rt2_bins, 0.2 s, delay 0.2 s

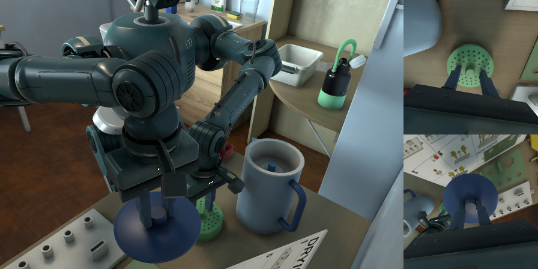R 543 -327 1022, 0 1 -100, -8 -100 -1, 26. L 441 -146 809, 0 0 -100, 0 -100 0, 43. Base. Camera 813 -493 1387, -61 55 -58, 64 76 5

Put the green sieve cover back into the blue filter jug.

0 128 128 128 128 128 128 255 128 128 128 128 128 128 249 128 128 128
